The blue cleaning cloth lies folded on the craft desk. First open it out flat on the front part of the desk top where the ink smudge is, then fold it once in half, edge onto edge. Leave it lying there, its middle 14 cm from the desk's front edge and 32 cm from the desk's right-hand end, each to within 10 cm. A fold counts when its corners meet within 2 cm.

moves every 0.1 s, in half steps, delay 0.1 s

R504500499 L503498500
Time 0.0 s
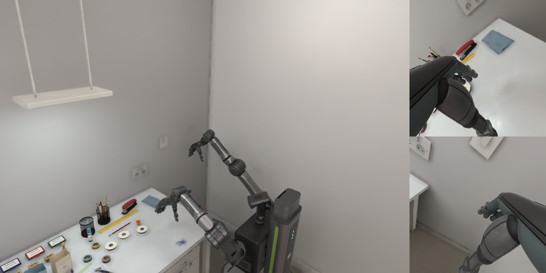C521 R488734744500600500424500565114t518487647i525624648m505625649r485625645l467623622e569735704 L450767601500600500576500435114t518513647i525376648m505376649r485375645l467377622e522737522

Lm500502500
Li498500500m500523498r500512501l500503502
Li495500500m500552482r500549492l502526508
Li494500499m502564454r502570465l507563495
Li495500499m503546449r503560437l509572462
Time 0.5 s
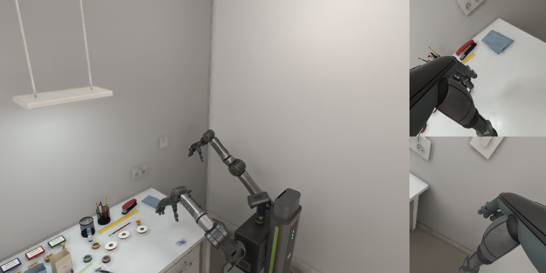C521 R488734744500600500424500565114t518487647i525624648m505625649r485625645l467623622e569735704 L450767601500600500576500435092t518513647i521377648m505428630r485425635l469408630e522737522

Lm502520464r503529448l505545444
Ll502513455
Lm500502492l500500484
Lm500500494r500499495l501500494
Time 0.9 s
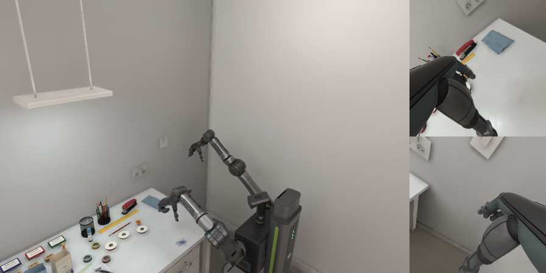C521 R488734744500600500424500565114t518487647i525624648m505625649r485625645l467623622e569735704 L450767601500600500576500435083t518513647i518376647m507448593r488454583l474454574e522737522

hold
L500502503t500497501i500509502l500499497
L493510511500502500500t500494501i500513502
L485522523500506500500t500491501i500515501
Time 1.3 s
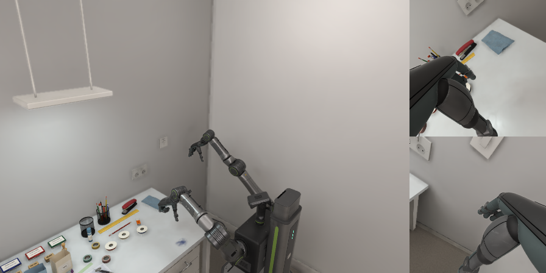C521 R488734744500600500424500565114t518487647i525624648m505625649r485625645l467623622e569735704 L449768602500600500575500434076t518510648i518384649m507448588r488453579l475454571e522737522

L479532534500510500500t500490500i500512500
L477536538501510502500t500489500i500510500
L480532532501508502500t500489500i500510500
L487522522t500489500i500511500
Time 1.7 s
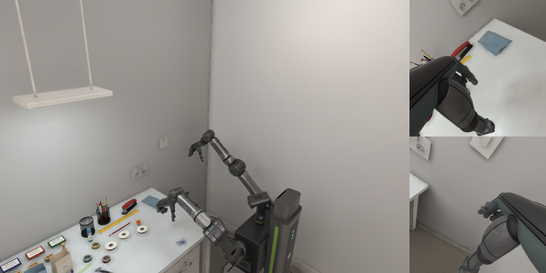C521 R488734744500600500424500565114t518487647i525624648m505625649r485625645l467623622e569735704 L445774608500600500572500430055t518497648i518399649m507448588r488453579l474453571e519735527

L493510511t500489500i500511500
Lt500489500i500511500
Lt500490500i500511500
L503496500t500490500i500511500
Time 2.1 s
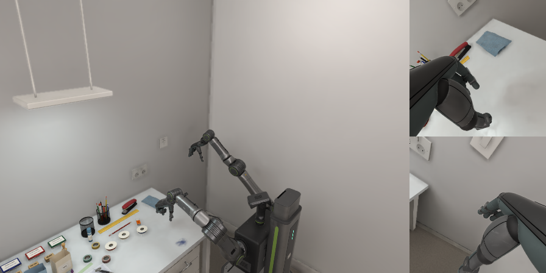C521 R488734744500600500424500565114t518487647i525624648m505625649r485625645l467623622e569735704 L444775609500600500571500430035t518483648i518413649m507448588r488453579l474453571e518735528

Lt500490500i500511500
Lt500490500i500505500
L503498500t500489500i500505500
R504496502e497502503 Lt500489500i500504500
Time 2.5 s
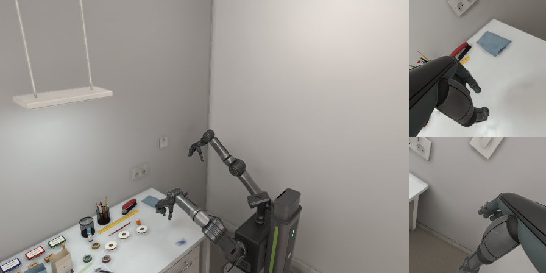C521 R488734744500600500424500565114t518487647i525624648m505625649r485625645l467623622e569735704 L444775609500600500571500430018t518471648i518422649m507448588r488453579l474453571e518735528

R504494502e497498503 Lt501493498i501510498m500500499r500500499
R504490499e497494503 Lt500500499i500502500m500500501
R504488499e498492501 Lt499499500m500500501
R504484499e498488501 Lt500494499i500505498m500500499
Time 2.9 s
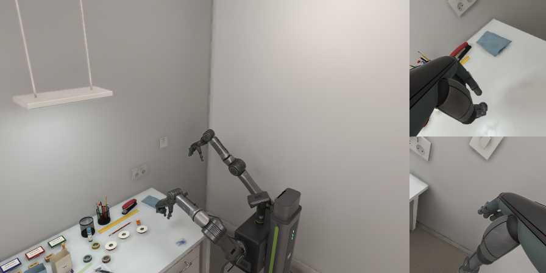C521 R488733744500600500424500565114t518487647i525624648m505625649r485625645l467623622e569733704 L444775609500600500571500430010t518466647i519426649m507448589r488453578l474453571e518734527

R504482499e497486503 Lt502479494i503521492m500500496r500499497l501500497e490488495
R504478499e497482503 Lt500501500i499498500m501500500r500499500l501500500e488488495
R504476499e497480503 Lt499501501i499496502m500500501e486486493
R503472500e497476503 Lt499509503i498488504m500500502r500500502l500500502e487486490
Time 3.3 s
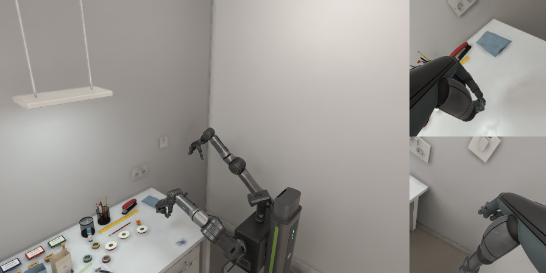C521 R488729744500600500424500565114t518487647i525624648m505625649r485625645l467623622e569730704 L444775609500600500571500430002t518459646i519431648m508448588r488452578l475453570e516732525

R503470500e497472503 L503500500e484484490
R503466500e497470503 Le481482487
R504464499e497466503 Le481482487
R504460499e497464503 Le480480486
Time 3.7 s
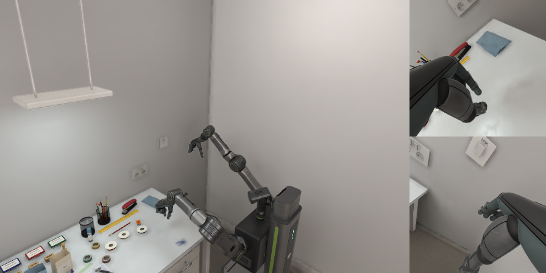C521 R488724744500600500424500565114t518487647i525624648m505625649r485625645l467623622e569726704 L444776609500600500571500430007t518463648i518427649m508448588r488452579l475453571e515730524

R506458500e498462501 Le477480485
R506456500e497460503 Le477480485
R504454502e497458503 Le474480485
R503452500e497456503 Le473480484
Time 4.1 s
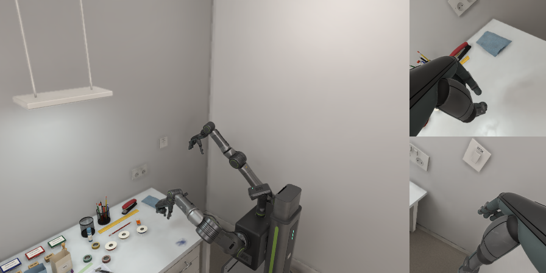C521 R488716744500600500424500565114t518487647i525624648m505625649r485625645l467623622e569717704 L444776610500600500571500430007t518463648i518427649m508448588r488452579l475453571e510726520

R503450500e496452501 Le470480483
R504448499e497452500 Le470482483
R504446499e494456505 Le469482485
R504444499e492456509 Le470484486
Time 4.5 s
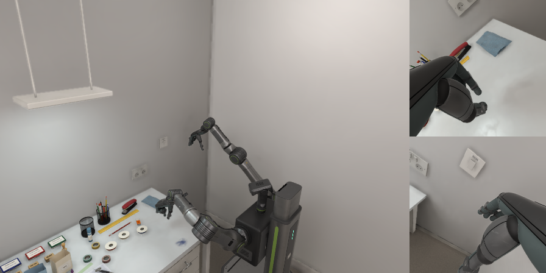C521 R488707744500600500424500565114t518487647i525624648m505625649r485625645l467623622e569708704 L444776609500600500571500430008t518463648i518427649m508448588r488452579l475453571e505723516

R506444500e492458509 Le469484485
R506444500e491458511 Le470486486
R506444500e491458511 Le466486487
R503442500e492456509 Le466486487
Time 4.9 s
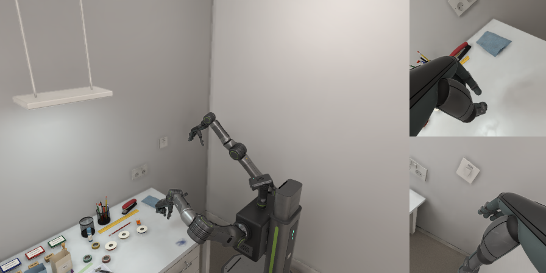C521 R488697744500600500424500565114t518487647i525624648m505625649r485625645l467623622e568700706 L444776610500600500571500430008t518463648i518427649m508448588r488452579l475453571e499721513

R504442499e494452505 Le466488487
R504440499e497448503 Le467490489
R504440499e509422482 Le463490487
R506440500e509422482 Le464490489
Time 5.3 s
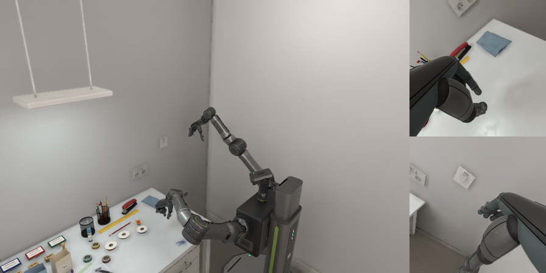C521 R488687744500600500424500565114t518487647i525624648m505625649r485625645l467623622e568690706 L444776610500600500571500430008t518463648i518427649m508448588r488452579l475453571e493720510

R507440499e505426488 Le465490490
R506440500e497438500 Le468488490
R503460503e494458502 Le478490495
R503480500e493478504 Le486492496
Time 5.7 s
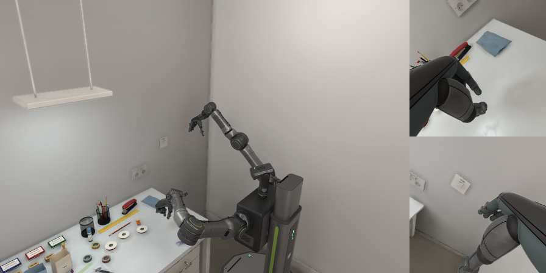C521 R488678744498600501424498565114t518487647i525624648m505625649r485625645l467623622e570680704 L444776610500600500571500430008t518463648i518427649m508448588r488452579l475453571e489719509

Re487484506 Le487492498
Re487484506 Le487490498
Re487484506 Le487490498
Re487484506 Le487490498
Re487484506 Le487490498
Re487484506 Le487492498
Re487484506 Le487492498
Re487484506 Le487492498
Re487484506 Le487492498
Re487484506 Le487490498
Re487484506 Le487492498
Re487484506 Le487490498
Re487484506 Le487490498
Re487484506 Le487490498
Re477512525 Le490496498
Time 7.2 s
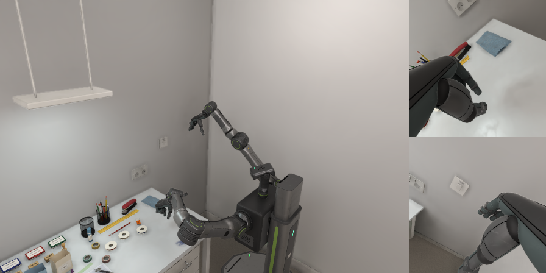C521 R488678744497600501424497565114t518487647i525624648m505625649r485625645l467623622e570680704 L444776610500600500571500430008t518463648i518427649m508448588r488452579l475453571e489719509

Re487484506
R506502500501500502500e500502497 Le501500502
Re512506487 Le510502505
R509498498501500502500e494516508 L505496496
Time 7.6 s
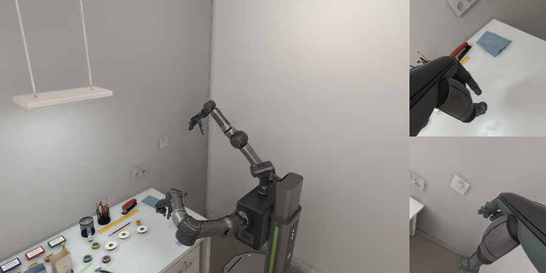C521 R488677744500600500424500565114t518487647i525624648m505625649r485625645l467623622e569677704 L444776610500600500571500430008t518463648i518427649m508448588r488452579l475453571e487719508

R508498501e490518513
Re489506512 L500492497
L499498496
L498498494e485532495
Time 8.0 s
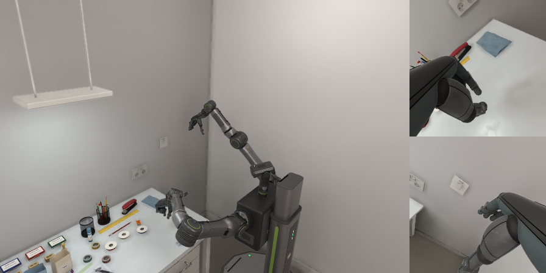C521 R488677744500600500424499565114t518487647i525624648m505625649r485625645l467623622e568679705 L444775610500600500571500430008t518463648i518427649m508448588r488452579l475453571e486721508

L496496495e479546494
L497498497e469562495
L496498498e465570499
Re497504500 L496500501e459578504
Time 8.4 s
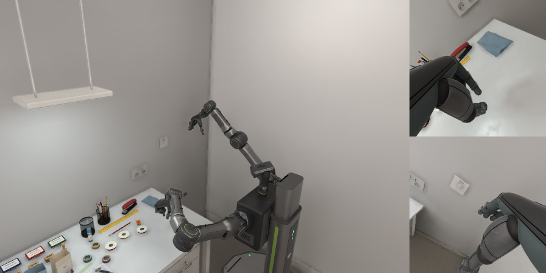C521 R488677744500600500424500565114t518487647i525624648m505625649r485625645l467623622e568679706 L443775609500600501571501430008t518463648i518427649m508448588r488452579l475453571e482730507

Re497504500 L494500502500502500500e455584509
L495500507e452590517
L495500510
L498498513500502500500
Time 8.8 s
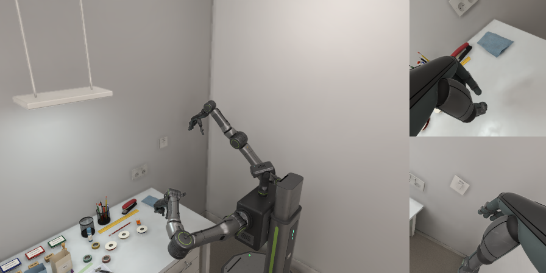C521 R488677744500600501424499565114t518487647i525624648m505625649r485625645l467623622e568680706 L441776610500600501571501429008t518463648i518427649m508448588r488452579l475453571e475743509

L499498514498504501500
L501498517
L501498517
L501498517499502498500
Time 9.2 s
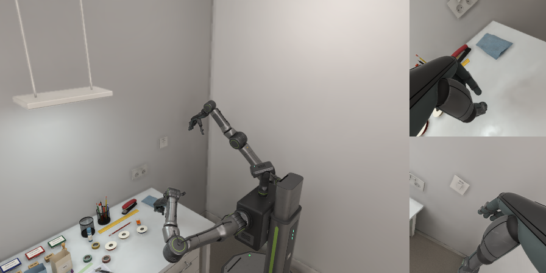C521 R488677744500600501424499565114t518487647i525624648m505625649r485625645l467623622e567680706 L441776613499600501569501428008t518463648i518427649m508448588r488452579l475453571e468754515

L503498513499502498500
L503496510
hold
hold
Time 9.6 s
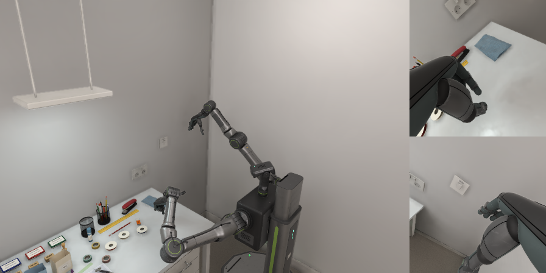C521 R488677744500600500424499565114t518487647i525624648m505625649r485625645l467623622e567680706 L441776615500600500569500427008t518463648i518427649m508448588r488452579l475453571e464759519

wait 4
L504496499
hold
hold
hold
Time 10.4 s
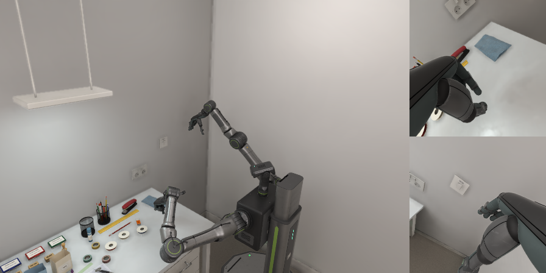C521 R488677744500600500424499565114t518487647i525624648m505625649r485625645l467623622e567680706 L441775615500600500569500427008t518463648i518427649m508448588r488452579l475453571e464759519

hold
Re500496494
R506498498
R506494498e502494496
R507492499e497494500
R506490500e497490500
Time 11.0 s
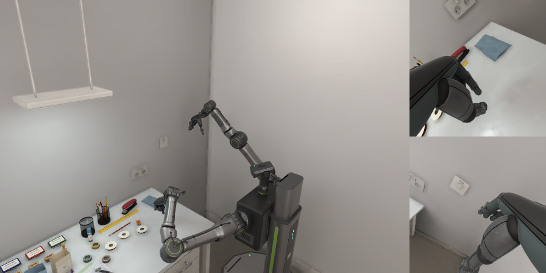C521 R488676744500600501424499565114t518487647i525624648m505625649r485625645l467623622e568678705 L441775615500600500569500427008t518463648i518427649m508448588r488452579l475453571e464759519

R506486500e497488503
R506482500e497486503
R506480500e497484503 Le502494496
R506478500e497482503 Le502492496
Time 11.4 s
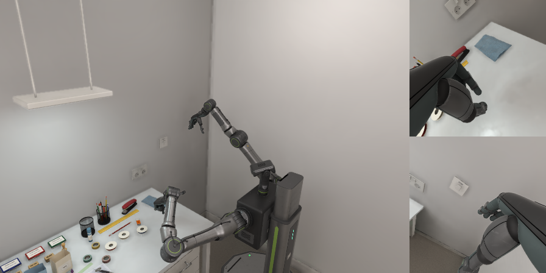C521 R488673744500600500424499565114t518487647i525624648m505625649r485625645l467623622e568675705 L441775615500600500569500427008t518463648i518427649m508448588r488452579l475453571e465757518

R504474499e496478501 L503500500e503492495
R506470498e496474501 Le503490495
R506468498e496472501 Le503490495
R507466499e497470503 Le503488495
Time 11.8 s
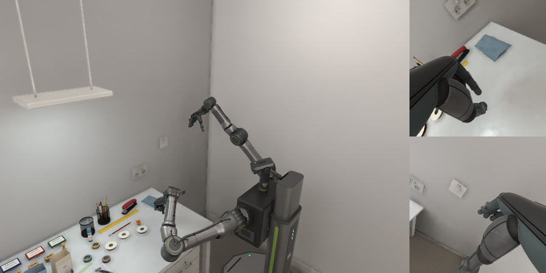C521 R488669744500600500424499565114t518487647i525624648m505625649r485625645l467623622e568670705 L441776615500600500569500427008t518463648i518427649m508448588r488452579l475453571e465754517

R506464500e497468503 Le503488495
R506462500e497466503 Le503490495
R506460500e497464503 Le503490497
R506458500e496462501 Le503492497
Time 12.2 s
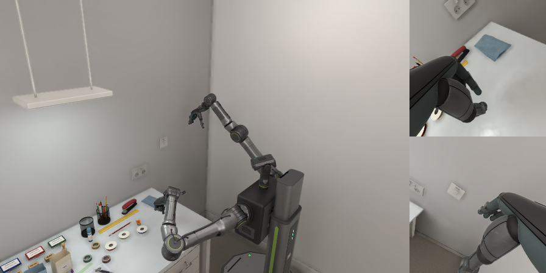C521 R488662744500600500424499565114t518487647i525624648m505625649r485625645l467623622e568663705 L441776615500600500569500427008t518463648i518427649m508448588r488452579l475453571e466750515

R506456500e496458501 Le503492497
R506452498e496456501 Le503494497
R506450498e496456501 Le504496499
R506450498e496454501 Le504500502
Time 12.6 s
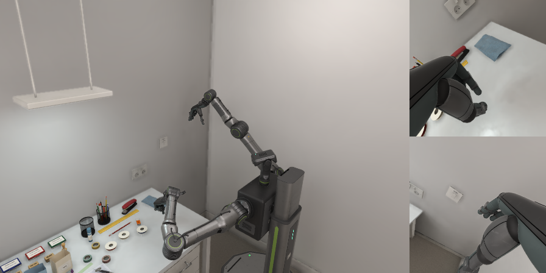C521 R488654744500600500424499565114t518487647i525624648m505625649r485625645l467623622e568655705 L441776615500600500569500427008t518463648i518427649m508448588r488452579l475453571e467748515

R506450500e495456504 Le504502502
R506448500e494456505 Le505504503
R506446500e494454505 Le507504502
R507444499e495452504 Le508506503
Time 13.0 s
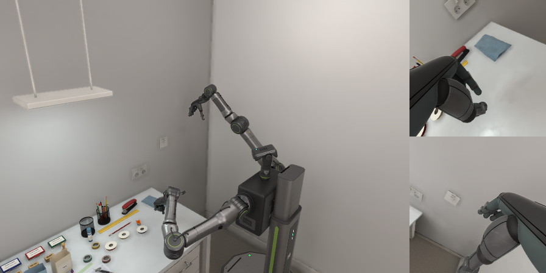C521 R488645744500600501424499565114t518487647i525624648m505625649r485625645l467623622e568646706 L441776615500600500569500427008t518463648i518427649m508448588r488452579l475453571e468747514

R507444499e495452504 Le510508505
R507442499e495452504 Le511510507
R506442500e495450504 Le514510507
R506442500e495450504 Le515512508
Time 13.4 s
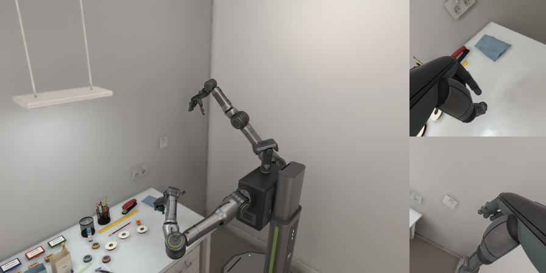C521 R488635744500600501424499565114t518487647i525624648m505625649r485625645l467623622e568637706 L441776615500600500569500427008t518463648i518427649m508448588r488452579l475453571e471747515

R507442499e497448503 Le518512509
R507440499e497448503 Le518512509
R506440498e498448501 Le521510509
R506440498e498448501 Le522510510
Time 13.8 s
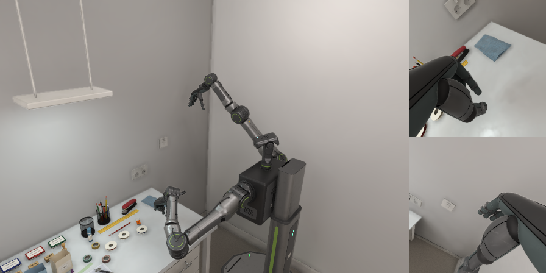C521 R488624744499600501424499565114t518487647i525624648m505625649r485625645l467623622e567627707 L441776615500600500569500427008t518463648i518427649m508448588r488452579l475453571e474748516

R504442499e497448500 Le525510510
R506442500e498448501 Le526508512
R506442500e498448501 Le528508511
R507442499e498448501 Le529506512
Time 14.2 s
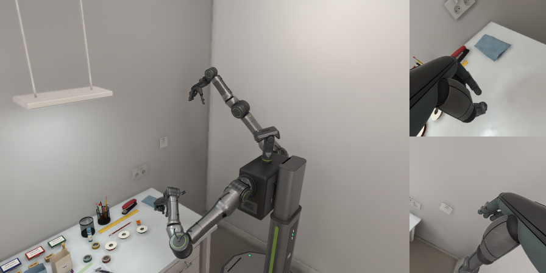C521 R488614744499600501424499565114t518487647i525624648m505625649r485625645l467623622e567617707 L441776615500600500569500427008t518463648i518427649m508448588r488452579l475453571e478749517

R507444499e497448500 Le529504512
R506446500e497448500 Le530502514
R506448500e497448500 Le533502514
R506448500e497446497 Le533500514
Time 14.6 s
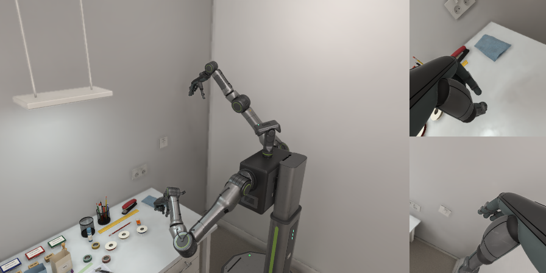C521 R488604744499600501424499565114t518487647i525624648m505625649r485625645l467623622e567607707 L441776615501600500569500427008t518463648i518427649m508448588r488452579l475453571e484749519

R507450499e502440493 Le533498514
R507452499e502444493 Le533496514
R507454499e499452496 Le530496514
R507456499e496460501 Le527494514
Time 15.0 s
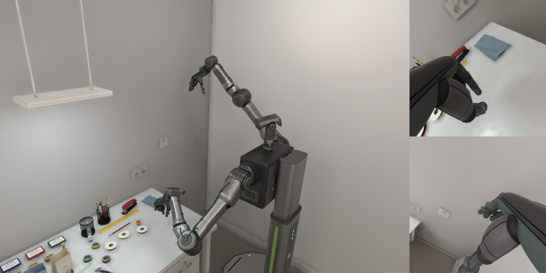C521 R488595744500600500424500565114t518487647i525624648m505625649r485625645l467623622e568597705 L441776615500600500569500427008t518463648i518427649m508448588r488452579l475453571e490748521

R506458500e495462504 L503496500e526492512
R507462499e495466504 Le523492512
R507464499e497468503 Le523492512
R509466498e496470501 Le520492512
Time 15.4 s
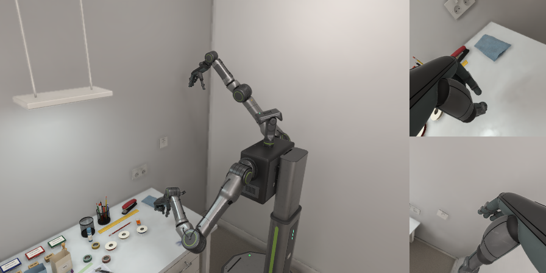C521 R488588744500600500424500565114t518487647i525624648m505625649r485625645l467623622e568590705 L441776615501600500569500427008t518463648i518427649m508448588r488452579l475453571e494746522

R507466499e497472503 Le520492512
R507470499e497474503 Le518492511
R507474499e495478504 Le516492510
R507476499e497480503 Le513492510
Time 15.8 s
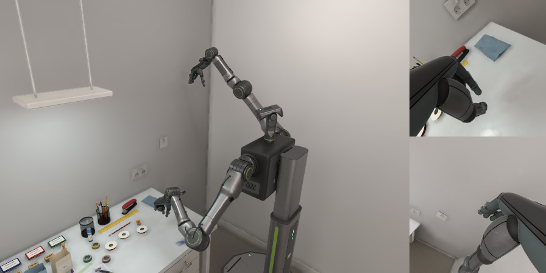C521 R488582744500600500424499565114t518487647i525624648m505625649r485625645l467623622e568584705 L441776615500600500569500427008t518463648i518427649m508448588r488452579l475453571e498744524

R507478499e497484503 L503496500
R507482499e497486503
R509486498e497490503
R509488498e497492503
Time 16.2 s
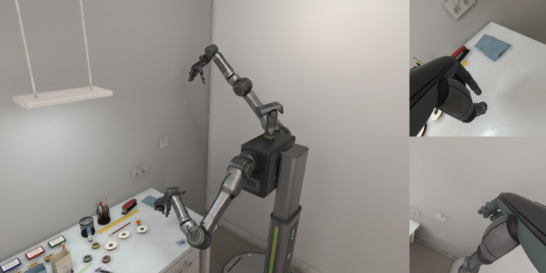C521 R488578744500600500424499565114t518487647i525624648m505625649r485625645l467623622e568580705 L441776615500600500569500427008t518463648i518427649m508448588r488452579l475453571e500743524

R507490499e497494503
R507492499e495498504
Re495502504
hold
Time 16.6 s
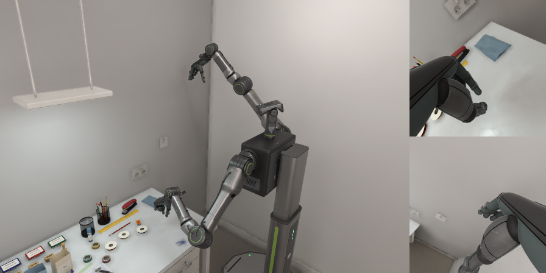C521 R487577744500600500424499565114t518487647i525624648m505625649r485625645l467623622e568579705 L441775615500600500569500427008t518463648i518427649m508448588r488452579l475453571e501742525

hold
hold
R510498499e497502503
R510492499e497496503 Le502498506
R508484501e497486503 L503498500e508494509
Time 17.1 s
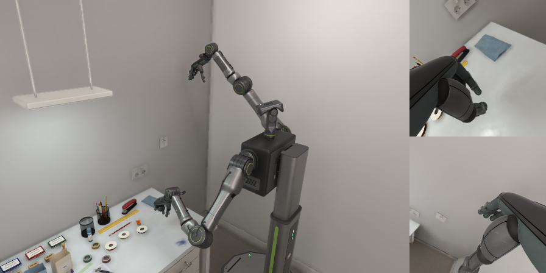C521 R488576744500600500424499565114t518487647i525624648m505625649r485625645l467623622e568578705 L441775615500600500569500427008t518463648i518427649m508448588r488452579l475453571e501742525

R507476499e497480503 Le515492511
R507470499e497472503 Le519488513
R507464499e495468504 Le520486514
R507458499e495464504 Le521482516
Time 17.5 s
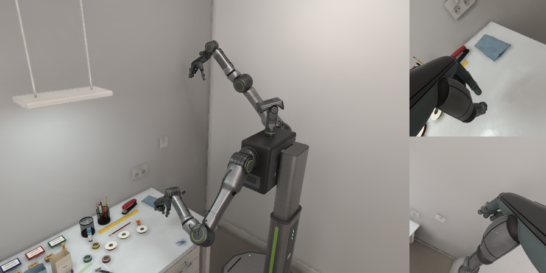C521 R488571744500600500424499565114t518487647i525624648m505625649r485625645l467623622e568573705 L441776615500600500569500427008t518463648i518427649m508448588r488452579l475453571e504740526

R507454499e495458504 Le526480518
R507452499e497456503 Le527476519
R507450499e496452501 Le527474519
R507448499e497452503 Le525472520
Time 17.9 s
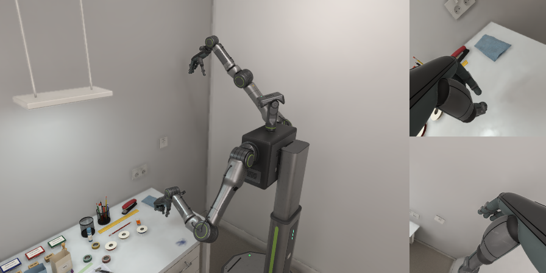C521 R488563744500600500424499565114t518487647i525624648m505625649r485625645l467623622e568565705 L441776615501600500569500427008t518463648i518427649m508448588r488452579l475453571e509736529

R507448499e497452503 Le524470519
R507450499e497454503 Le524470519
R507452499e497456503 Le521470519
R507454499e495458504 Le518472518
